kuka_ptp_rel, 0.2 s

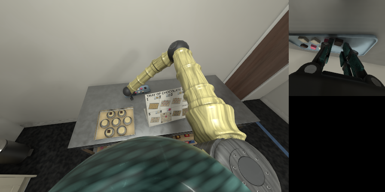R joints 98 21 41 98 44 60 -52, 832 -146 846, 59 -26 -76, 41 91 0, 30. Torso joints 782. Base. Head -20 50. Camera 123 -27 1626, 60 -22 -77, -34 -94 0

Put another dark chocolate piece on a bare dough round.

GRIP(18.2)
